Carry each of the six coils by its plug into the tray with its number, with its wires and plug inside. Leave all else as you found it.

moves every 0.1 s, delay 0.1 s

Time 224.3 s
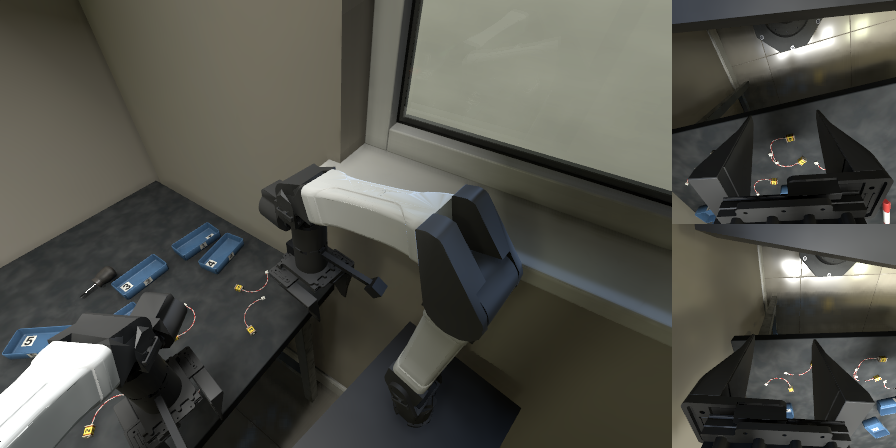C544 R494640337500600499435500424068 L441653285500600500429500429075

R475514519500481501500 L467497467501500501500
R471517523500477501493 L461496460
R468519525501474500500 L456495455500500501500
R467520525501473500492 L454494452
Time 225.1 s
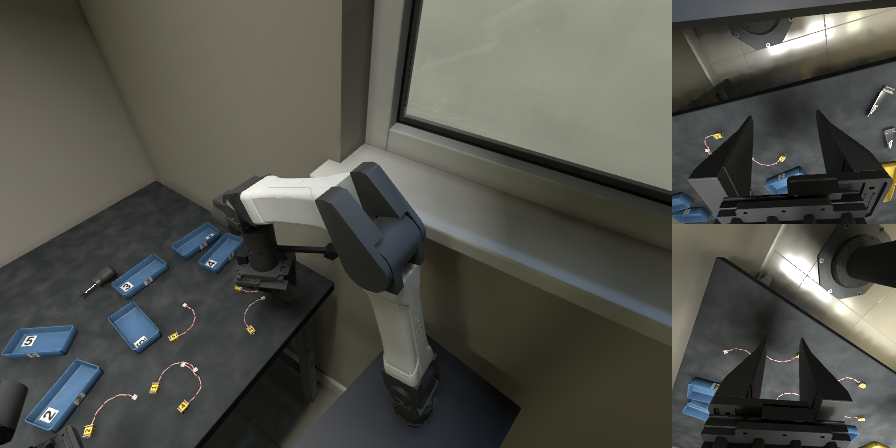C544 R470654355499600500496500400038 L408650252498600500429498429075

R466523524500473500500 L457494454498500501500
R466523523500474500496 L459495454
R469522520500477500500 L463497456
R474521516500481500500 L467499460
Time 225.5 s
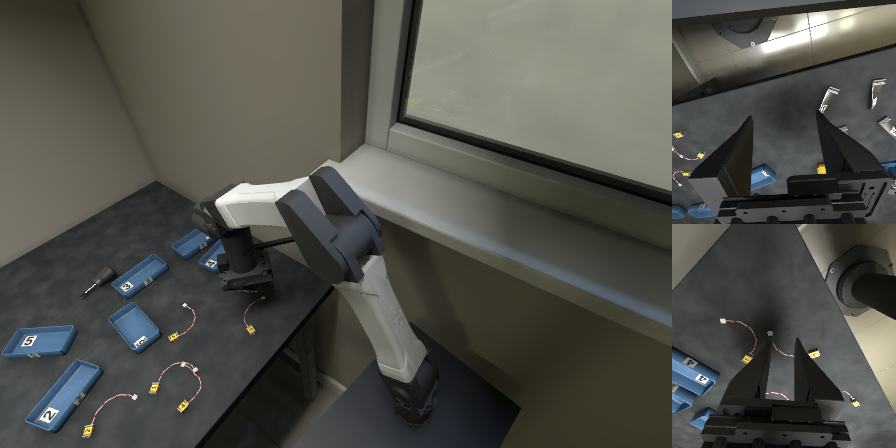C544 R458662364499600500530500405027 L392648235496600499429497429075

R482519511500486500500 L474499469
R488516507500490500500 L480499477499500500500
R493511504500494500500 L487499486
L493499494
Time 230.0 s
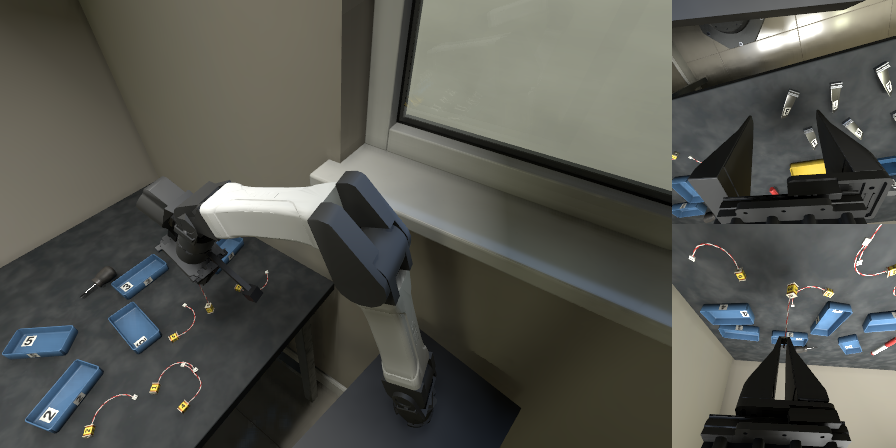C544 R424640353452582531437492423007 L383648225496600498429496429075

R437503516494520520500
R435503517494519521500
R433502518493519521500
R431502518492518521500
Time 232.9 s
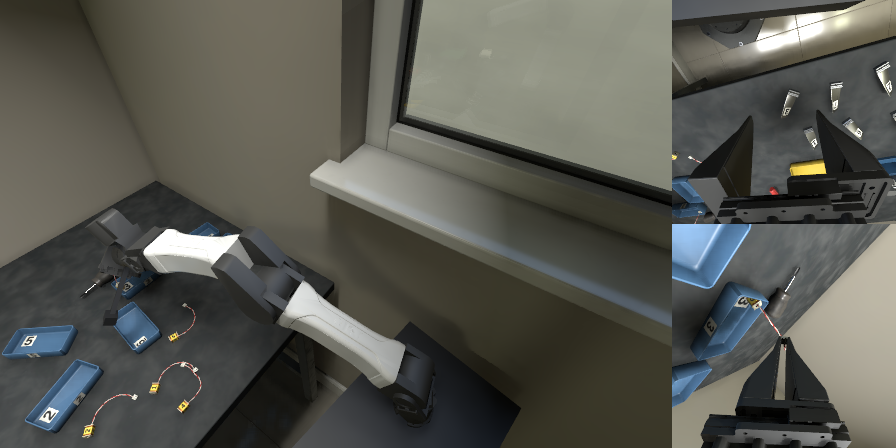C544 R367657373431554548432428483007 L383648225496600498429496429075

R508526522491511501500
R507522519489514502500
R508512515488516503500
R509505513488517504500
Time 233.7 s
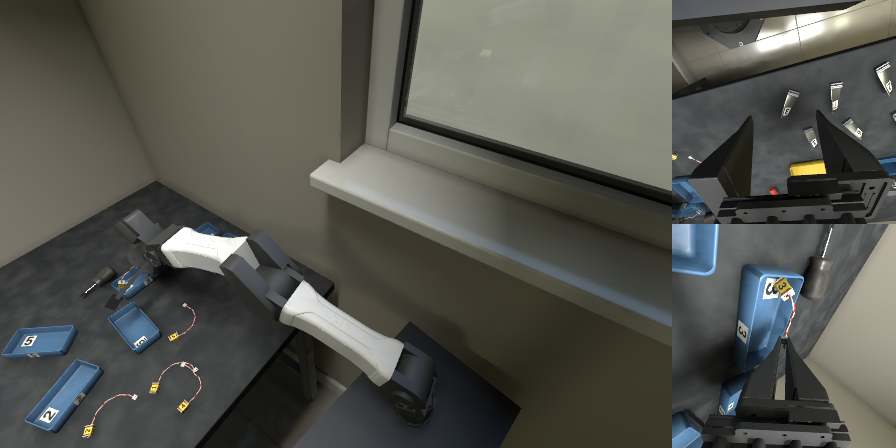C544 R373668385446565554437427525007 L383648225496600498429496429075

hold
R502505502
hold
hold
R502504501500501499510
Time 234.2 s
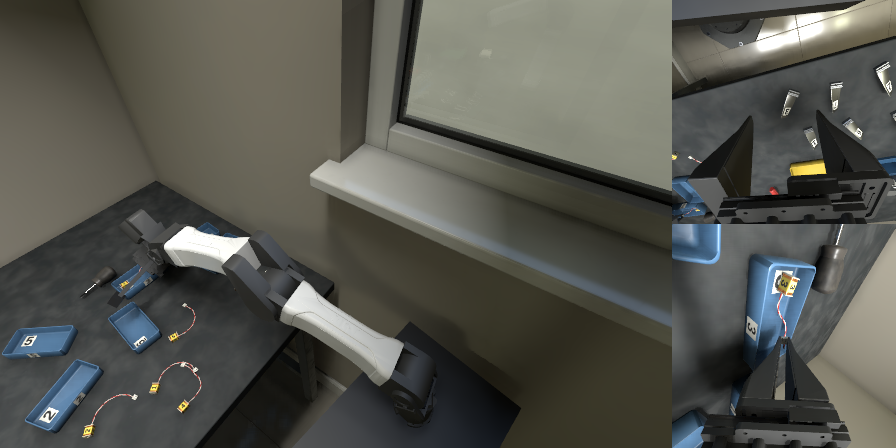C544 R374669386448566554437428528007 L383648225496600498429496429075

R502504502500501499507
hold
hold
R502497500500500500500
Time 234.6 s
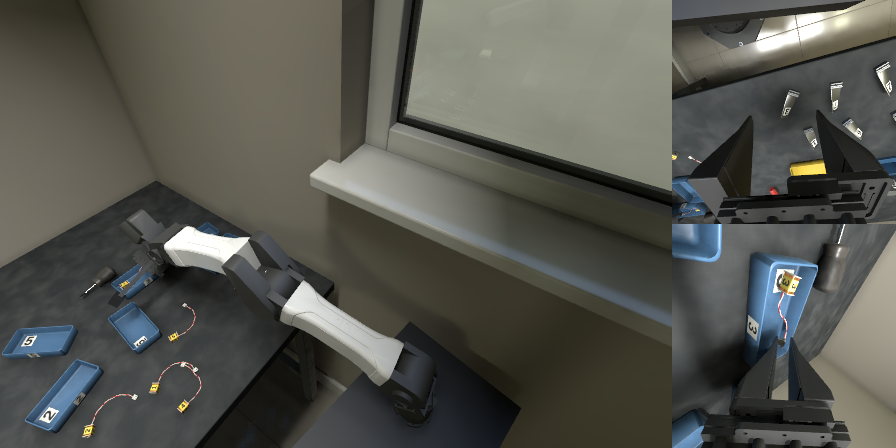C544 R375669386449566554437428528014 L383648225496600498429496429075

R505488500
R511481499501499498500
R519476499502497496500
R529475498504495493503
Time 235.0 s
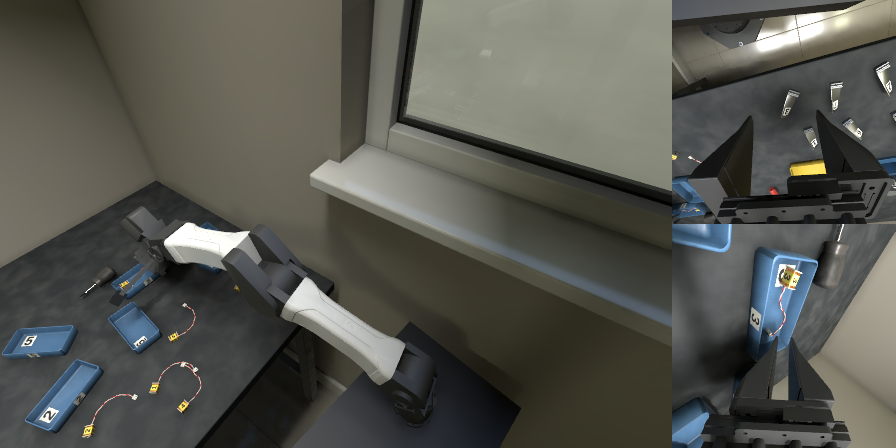C544 R379665385450568554434430526014 L383648225496600498429496429075

R540476498505494489500
R550482498505492485500
R559491500505489482500
R565499501505488479503
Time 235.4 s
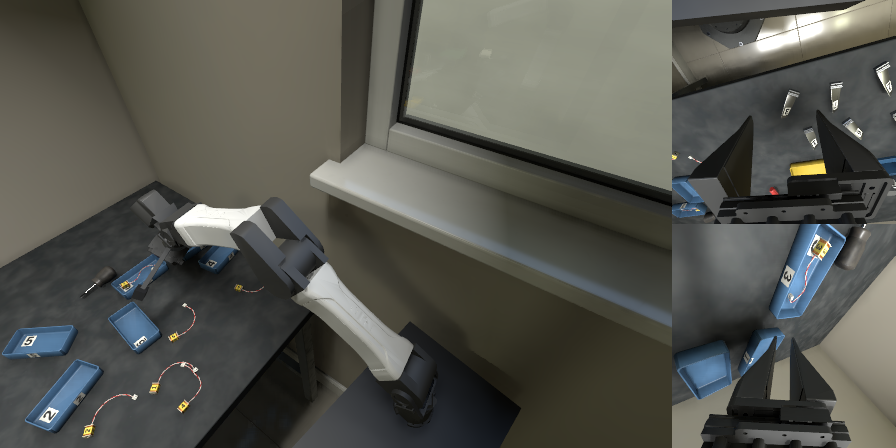C544 R397659385457573553419442514017 L383648225496600498429496429075

R565503502504487479500
R564503501504487479500
R564503501504486479500
R562505501503486479504
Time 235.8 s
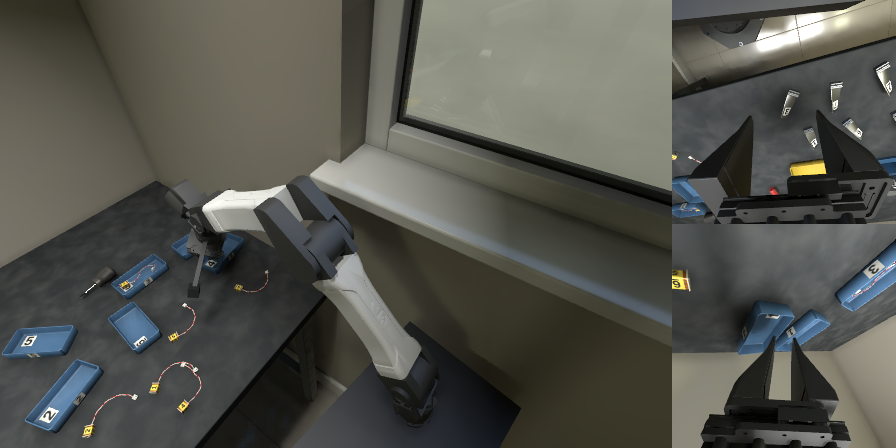C544 R422660386470580552405468496020 L383648225496600498429496429075

R558510502502487481500
R552513503502488483500
R545513501501490485500
R535510501501492489500
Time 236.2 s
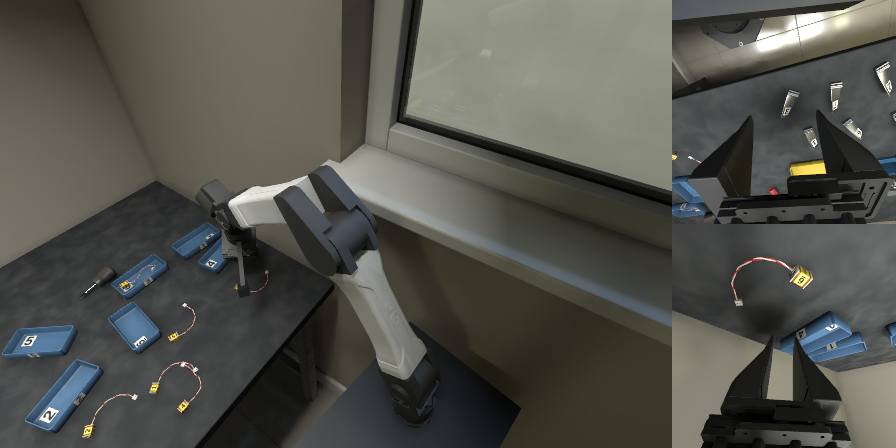C544 R442666386482585549403491479024 L383648225496600498429496429075

R525507501501495492500
R516504502501497495500
R507501502
hold
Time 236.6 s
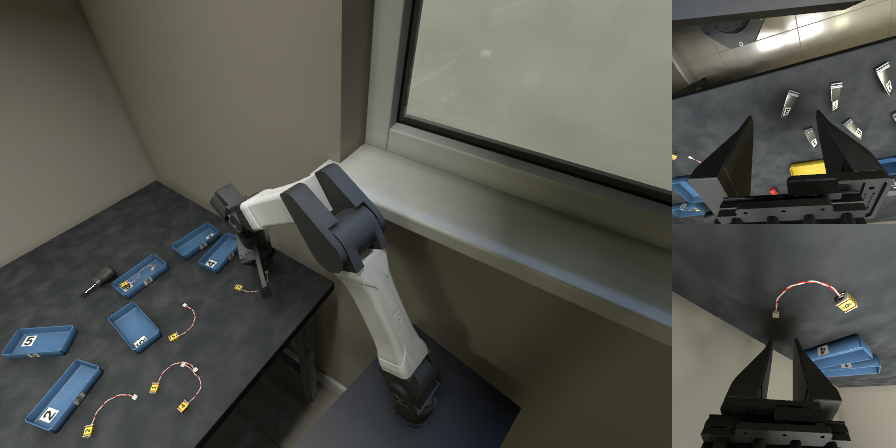C544 R449668387486586549403499474024 L383648225496600498429496429075

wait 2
R507507501500499499500
R511517500499499498500
R510520500
R505518501500500499500
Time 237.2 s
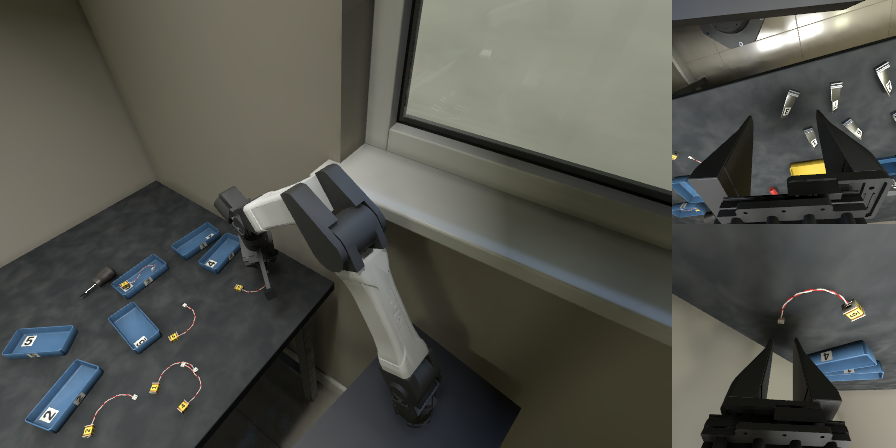C544 R452672386487587548404501473024 L383648225496600498429496429075

R503514501
R503513499
R503510499
hold
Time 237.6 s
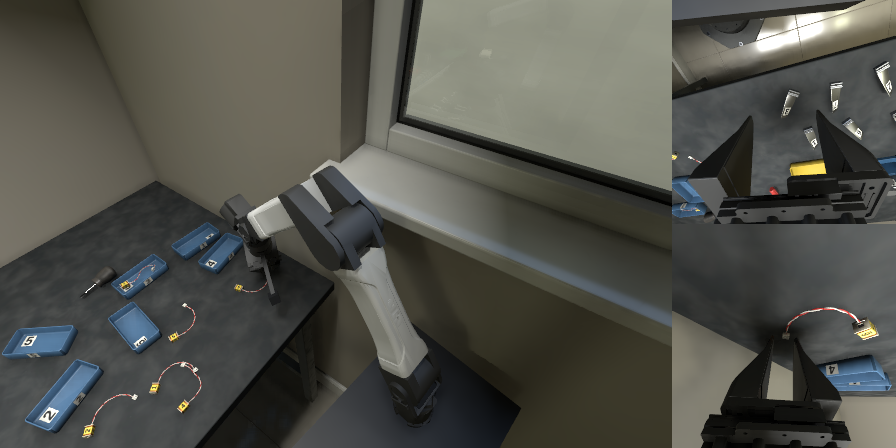C544 R452677387487587548404501473024 L383648225496600498429496429075

R502506500
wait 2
R500507500
R499507500499500499483
R500507501
hold
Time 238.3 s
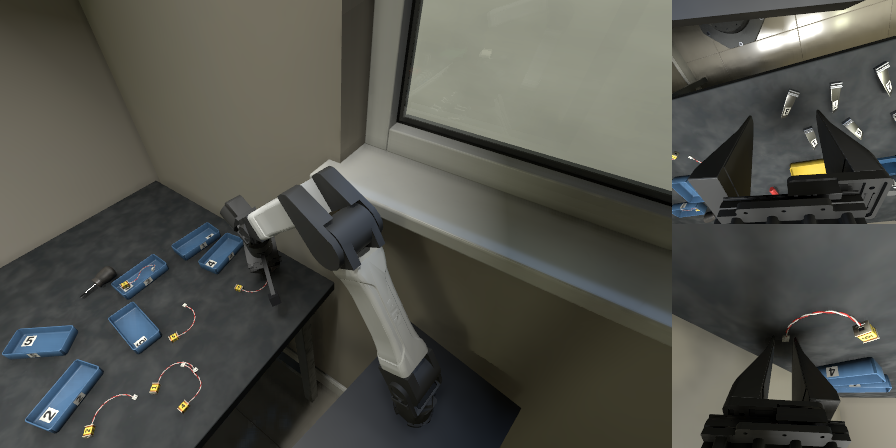C544 R451677387486587548404500473007 L383648225496600498429496429075

R503507500500500499497
hold
hold
R504508499499501498500
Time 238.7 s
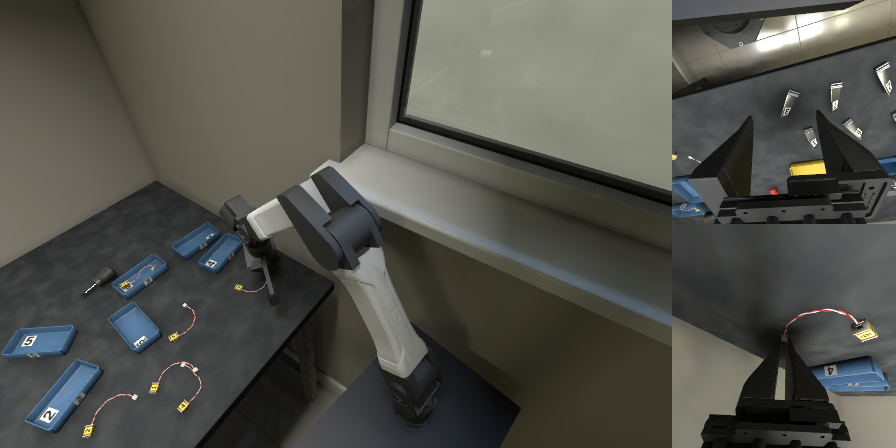C544 R451677387486586548404500473007 L383648225496600498429496429075

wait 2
R502495500500500499500
R501483500501500500500
R496475496500500501500
R491470494500500503500
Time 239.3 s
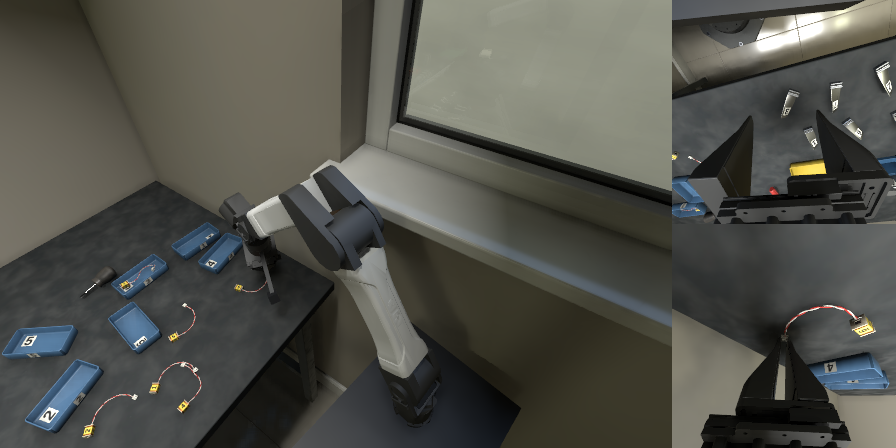C544 R451673386486587548404500473007 L383648225496600498429496429075

R482467490499498506500
R476466486498497508500
R473468484497497509500
R472470482496496510500
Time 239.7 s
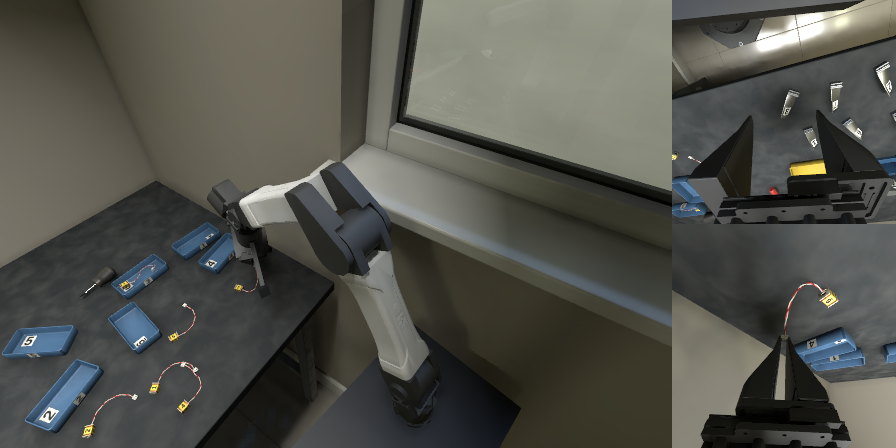C544 R443661381477587545405491470007 L383648225496600498429496429075

R476468484496496511500
R480463487496496511500
R480460489496496511500
R477461489496495512500
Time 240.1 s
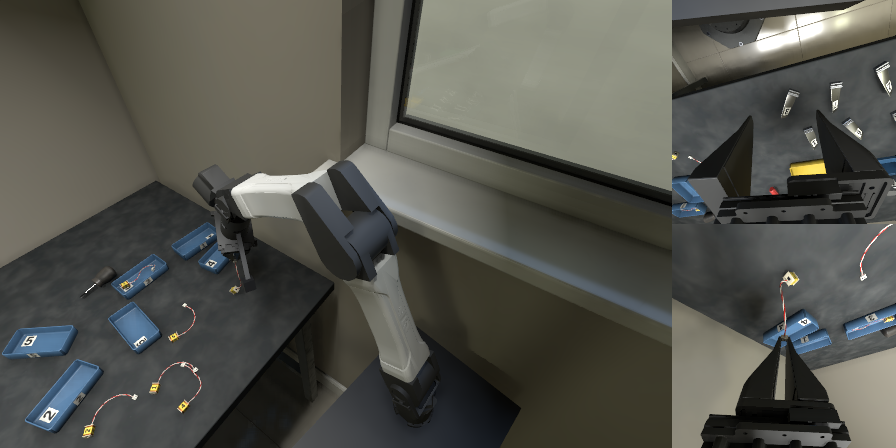C544 R435649376463585538409476466007 L383648225496600498429496429075

R469470488496495512500
R461480487495495511500
R449488485496496511500
R441494482496496511500
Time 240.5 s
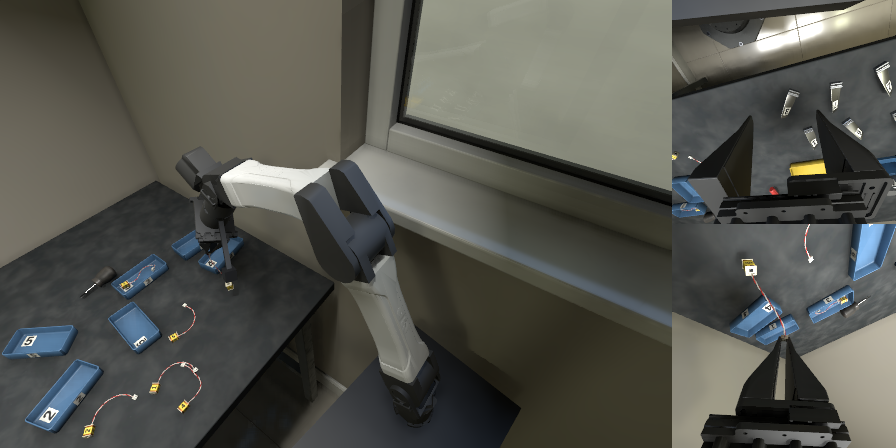C544 R421640371448580530416461462007 L383648225496600498429496429075

R436500480496496511500
R434503480495495511500
R435503480495495511500
R435502480496496511500
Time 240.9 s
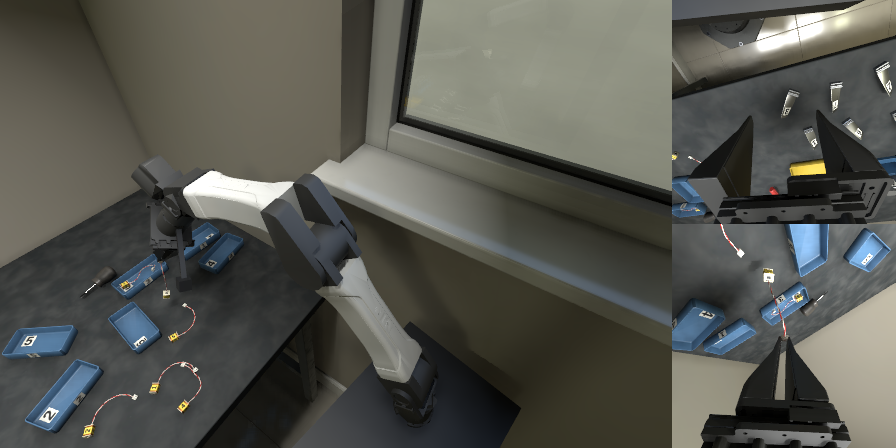C544 R396640364436573523425447460007 L383648225496600498429496429075

R442501480497496510500
R452501481497497508500
R464502484497497506500
R474502487498498504500
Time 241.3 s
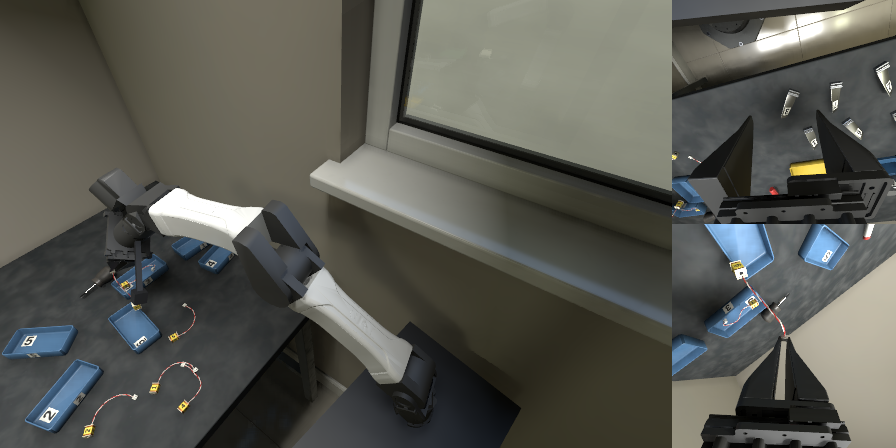C544 R377640357426565518434437459007 L383648225496600498429496429075

R486503492498499502500
R494503496
hold
hold
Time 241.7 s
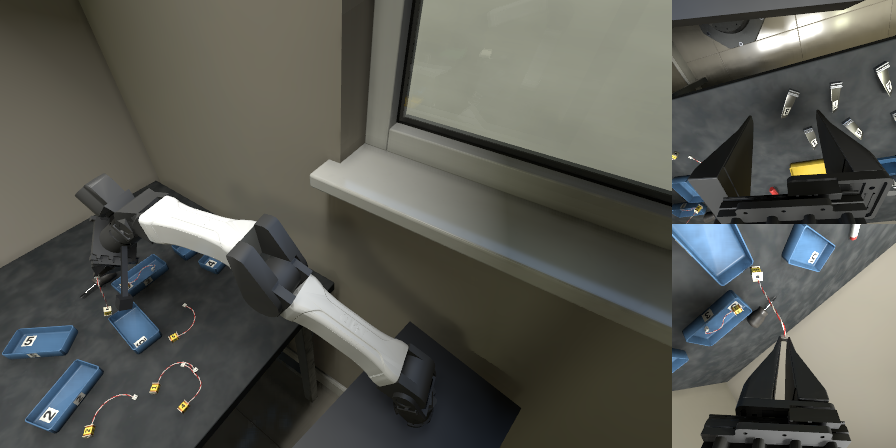C544 R373640355425564516436435460007 L383648225496600498429496429075

hold
hold
hold
hold
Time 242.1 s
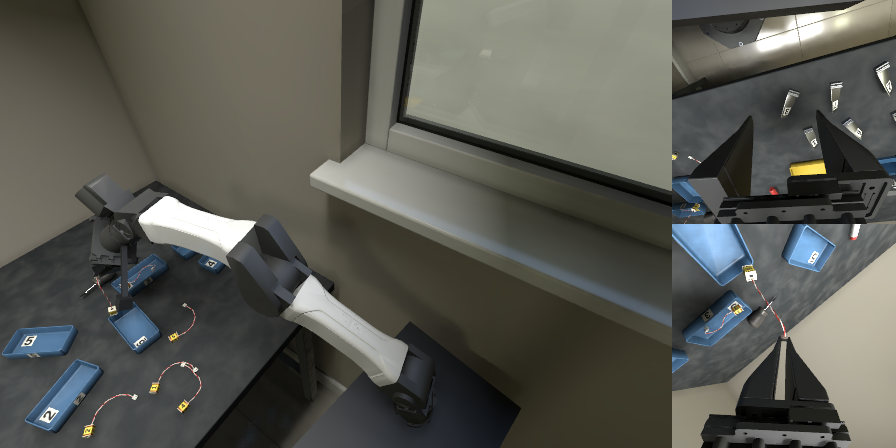C544 R373640356425564516436435460007 L383648225496600498429496429075

hold
hold
hold
hold
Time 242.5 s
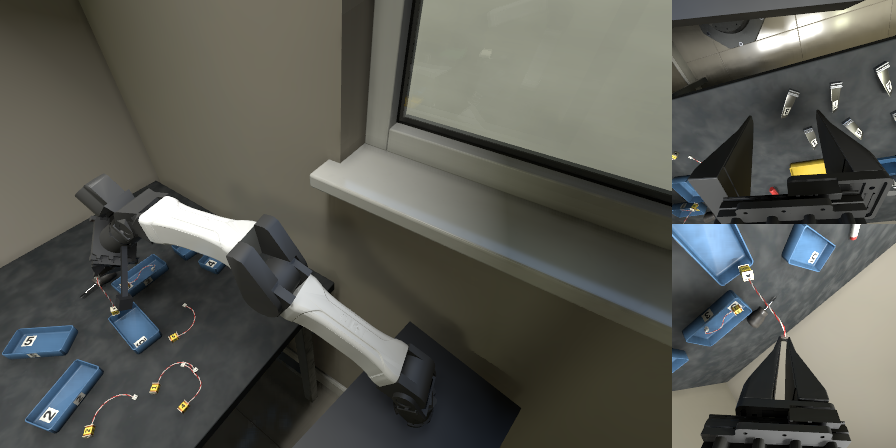C544 R373640356425564516436435460007 L383648225496600498429496429075

hold
hold
hold
hold
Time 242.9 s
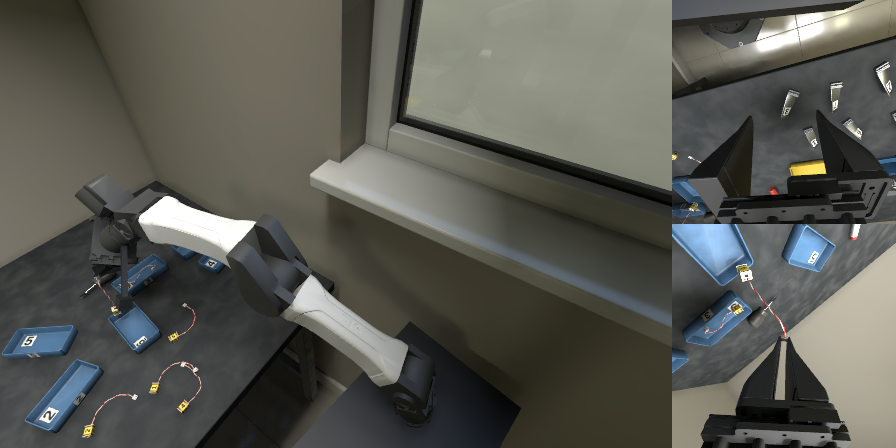C544 R373640356425564516436435460007 L383648225496600498429496429075

R500506499500499500500
R502511499
R505522496499499499500
R508527495499499497500
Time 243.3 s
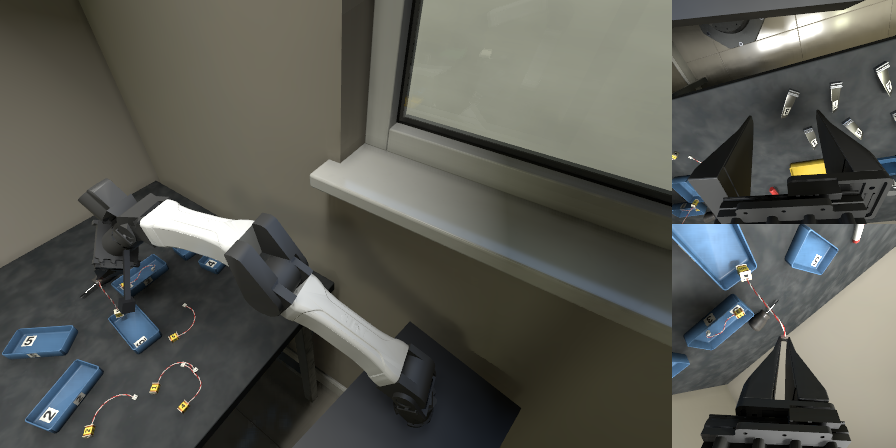C544 R374645356425565516435435460007 L383648225496600498429496429075

R512525491499499494500
R515519487500498491500
R519514483499498489500
R521513478499497487500
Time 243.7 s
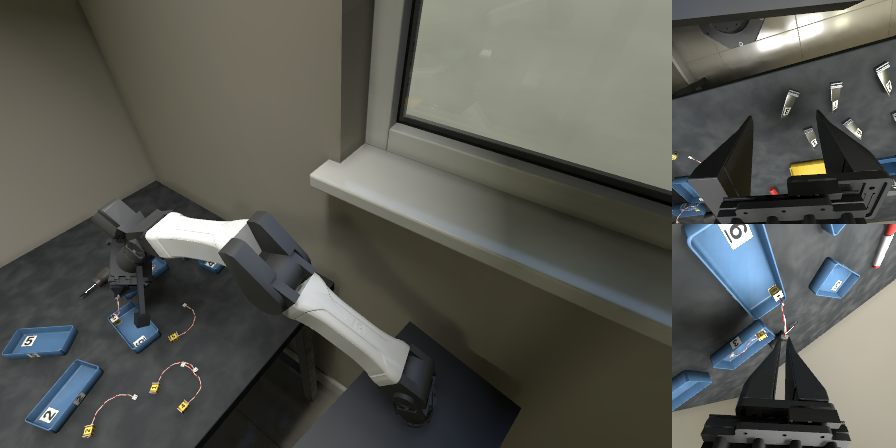C544 R380655351434574513429443459007 L383648225496600498429496429075

R522517474498496484500
R521521474499494483500
R519520477500490484500
R516519482502487487500
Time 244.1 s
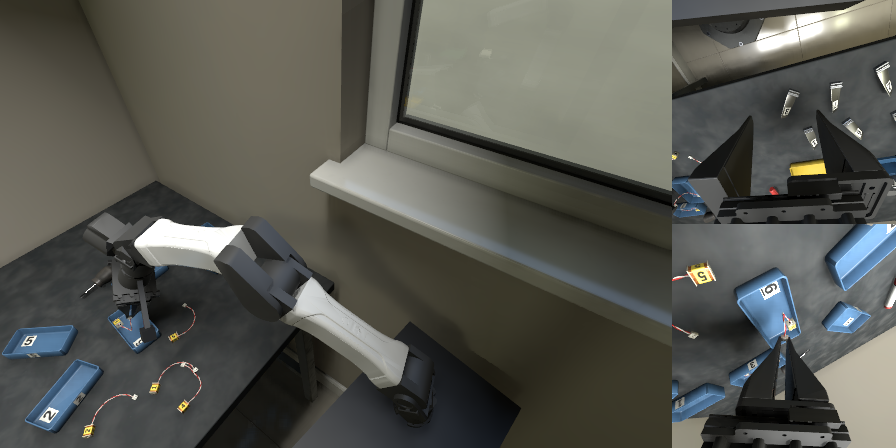C544 R388662342450586507422458454007 L383648225496600498429496429075

R509520490505484491500
R501521497507482496500
R494522504507484500500
R491522508507487503500
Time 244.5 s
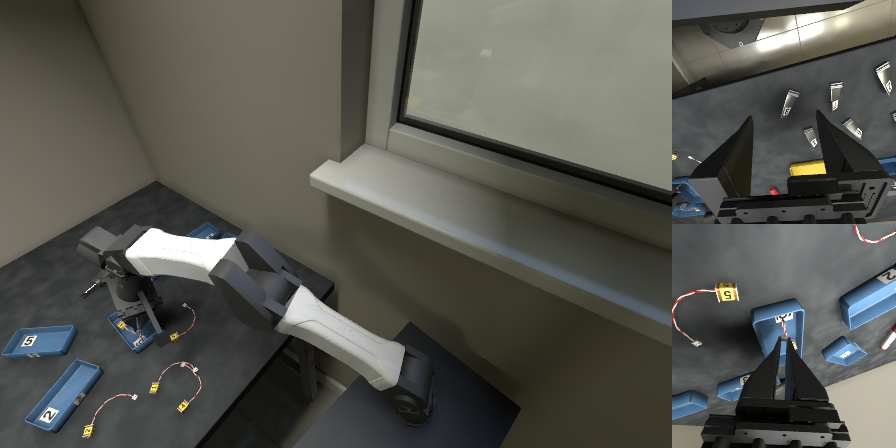C544 R389669341454589504431468435007 L383648225496600498429496429075

R491518506505490504500
R493513504503494503500
R496508502
hold
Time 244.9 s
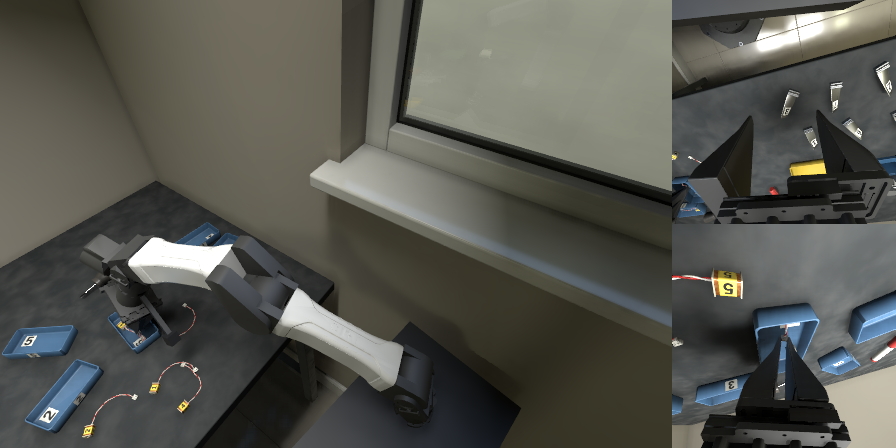C544 R386674342450587505439469428007 L383648225496600498429496429075

hold
hold
R500500500500500500500
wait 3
R500501500500500500507
hold
R501501502
